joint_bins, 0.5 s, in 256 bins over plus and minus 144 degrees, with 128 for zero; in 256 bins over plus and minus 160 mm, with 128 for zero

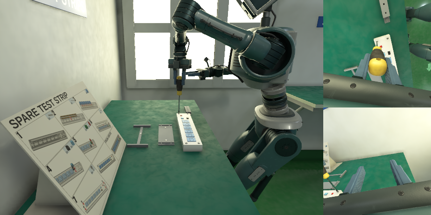R joints -51 55 29 136 -47 3 -77, 397 -294 204, 90 44 -6, 44 -90 -2, 58. L joints 116 11 -111 99 -65 73 -25, 400 -7 202, 0 1 -100, -97 25 1, 32. Torso joints 386. Base. Camera 208 1062 402, 25 -92 -30, -97 -26 0

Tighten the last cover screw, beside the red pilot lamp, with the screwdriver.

128 128 128 128 128 128 128 135 123 130 134 129 122 133 74 0 129 128 128 128
